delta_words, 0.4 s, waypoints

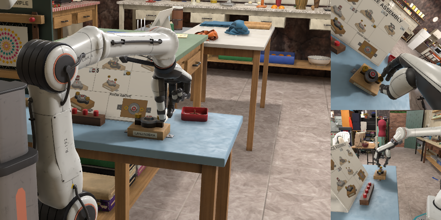R 9 454 1488, 2 100 6, 26 -6 96, 23, tips 22 46 176, 34 92 179, 9 88 178, -14 57 94, -30 56 84. Base. Camera 1334, 1 29 96, 100 -3 0

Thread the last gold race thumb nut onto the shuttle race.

R left 13 down 2 away 10 tipaway 0 close 3t500500500i499494499m500500500r500500500l500500500 B500500500
